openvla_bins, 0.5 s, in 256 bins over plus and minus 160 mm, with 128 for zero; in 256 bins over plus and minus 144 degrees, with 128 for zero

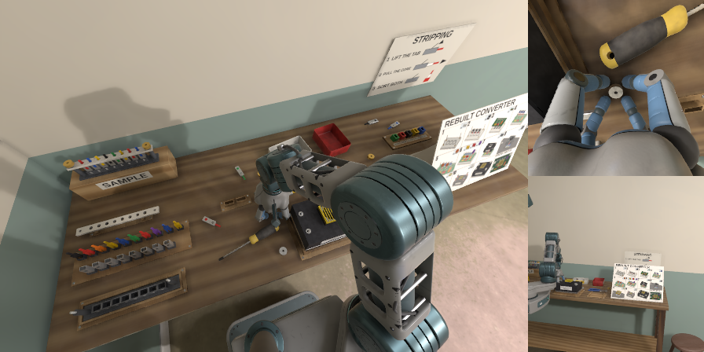R 25 115 728, 0 53 85, -75 -56 35, 36, tips 0 -27 157, 27 0 157, 0 27 158, -27 0 157. Base. Head 70 58. Camera 696, 0 -53 -85

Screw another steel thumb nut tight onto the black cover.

128 128 128 128 128 128 6 128 147 119 101 128 114 128 100 113 156 128 113 128 128 128 128 128
